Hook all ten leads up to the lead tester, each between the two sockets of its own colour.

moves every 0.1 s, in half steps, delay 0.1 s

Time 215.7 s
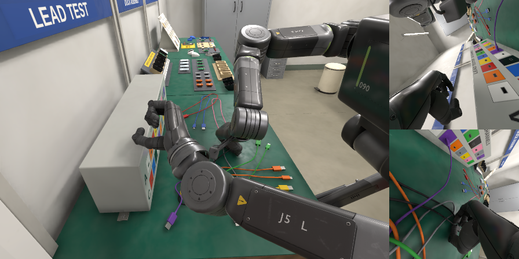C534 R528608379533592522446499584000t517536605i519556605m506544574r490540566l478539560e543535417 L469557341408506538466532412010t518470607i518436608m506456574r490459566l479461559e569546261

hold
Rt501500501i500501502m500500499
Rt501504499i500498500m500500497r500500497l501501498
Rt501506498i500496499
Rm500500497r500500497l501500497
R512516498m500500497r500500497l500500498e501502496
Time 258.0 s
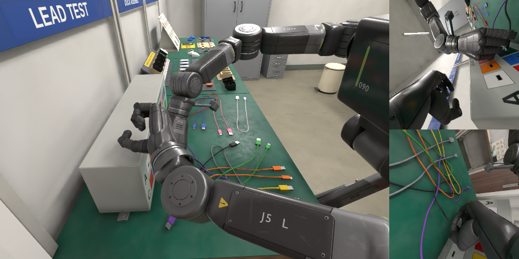C534 R478602361455589507515515402000t518541608i519552609m507546562r490544555l478542550e543536437 L463557339408506539465532412010t518470607i518436608m506456574r490459566l479461559e566544264

R501502504487506498500
R501502502487506498500
R501502502487506498500
R501500504487504500500
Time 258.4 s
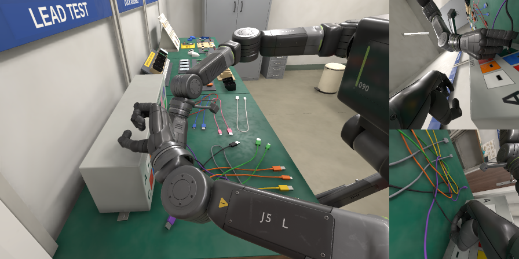C534 R477603361457590501511506401000t518541608i519552609m507546562r490544555l478542550e544539440 L463557339408506539465532412010t518470607i518436608m506456574r490459566l479461559e566544264

R503500503489504499500e503508510
R501500502494502500500
R498498501
R496498499
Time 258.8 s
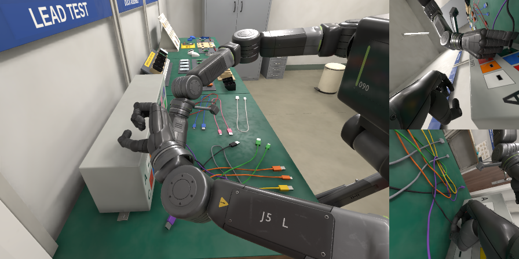C534 R477603362457590496509500400000t518541608i519552609m507546562r490544555l478542550e544541442 L463557339408506539465532412010t518470607i518436608m506456574r490459566l479461559e566544264

R496498501
hold
hold
hold
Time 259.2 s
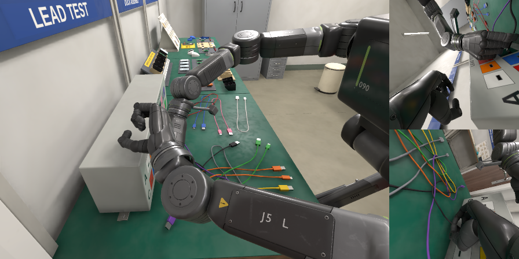C534 R476604361457590496509500400000t518541608i519552609m507546562r490544555l478542550e544542442 L463557339408506539465532412010t518470607i518436608m506456574r490459566l479461559e566544264

R502496501503498503500
R503494503506496505500
hold
R501494502502498501500
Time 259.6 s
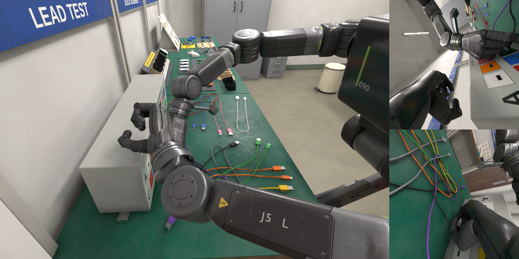C534 R476603362456590498511503401000t518541608i519552609m507546562r490544555l478542550e544541442 L463557339408506539465532412010t518470607i518436608m506456574r490459566l479461559e566544264

R498496501
R498496501
R496498501t503520485i505481485r500499501
Rt504523482i506478482m500499501
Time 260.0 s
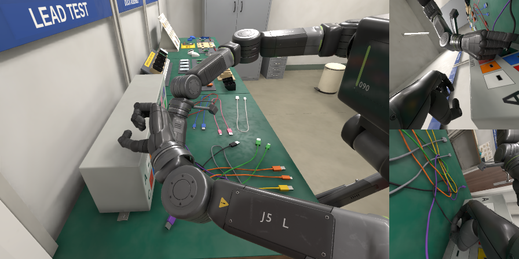C534 R476603362456590498511504401000t518541608i519552609m507546562r490544555l478542550e544541441 L463557339408506539465532412010t518470607i518436608m506456574r490459566l479461559e566544264

R497496503t504525479i506476479
Rt505527476i507474476
Rt506530472i508473473
R499496502t506530471i508472472l501500500
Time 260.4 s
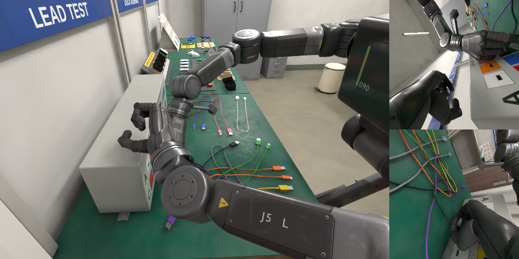C534 R476603362456590498511504401000t518542608i519552609m507545563r490543556l478542551e544541441 L463557339408506539465532412010t518470607i518436608m506456574r490459566l479461559e566544264

hold
hold
hold
R507496504t506530471
